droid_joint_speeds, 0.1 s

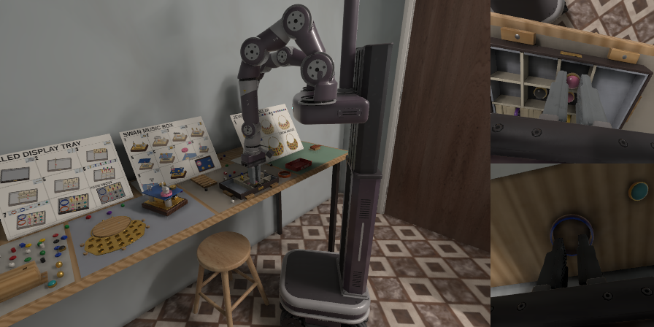R joints 29 68 19 72 0 21 9, 446 -403 40, 1 0 -100, 62 79 0, 18. L joints -3 25 80 76 -8 0 -27, 305 173 47, 0 0 -100, 62 79 0, 16. Torso joints 898. Base. Camera 97 1113 497, 24 -90 -36, -97 -22 -7

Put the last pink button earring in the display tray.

[-0.02, -0.01, 0.01, 0.02, 0.00, -0.02, 0.03, 0.81, 0.07, 0.08, -0.07, 0.00, -0.04, -0.01, -0.03, 0.90, 0.000, 0.000, 0.000, 0.00]
